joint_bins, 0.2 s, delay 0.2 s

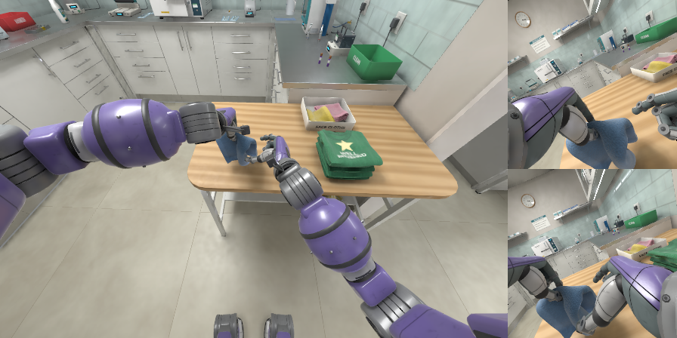R joints 34 16 -32 119 -10 -51 93, 539 -9 936, 51 70 -50, 84 -52 14, 53, tips 15 0 124, 15 93 126, 6 44 74, -10 40 66. L joints 99 39 -87 110 25 -68 85, 584 60 950, 26 -14 -96, -97 -1 -26, 0, tips 11 -37 124, 17 -55 124, 7 -45 63, -10 -43 56. Torso joints 434. Base. Head 0 52. Camera 160 0 1310, 62 0 -78, 0 -100 0

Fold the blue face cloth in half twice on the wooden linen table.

132 125 125 120 124 131 132 140 128 128 128 128 128 128 128 128 128 128 128 128 128 128 128 128 128 128 128 0 128 128 128 128 128 128 128 128 128 128 128 128 128 128 128 128 128 128
